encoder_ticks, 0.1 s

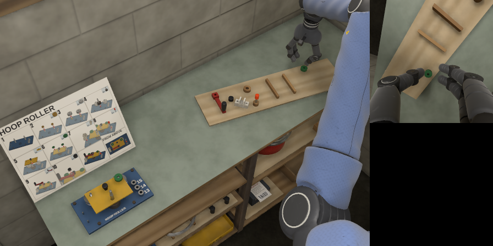R joints 38 127 -106 72 -35 44 93, -127 -1120 103, 1 1 -100, 77 -63 0, 31, tips 0 -28 176, 15 27 178, -15 26 178. Torso joints 561. Base. Camera 376 229 1407, 0 -62 -79, -100 2 -2
2476,3497,845,2872,1649,2549,3107,31,0,-28,176,15,27,178,-15,26,178,561,0,0,2048

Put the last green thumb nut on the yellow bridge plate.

2509,3464,790,2811,1666,2563,3090,31,0,-27,176,15,27,178,-15,26,178,562,0,0,2048
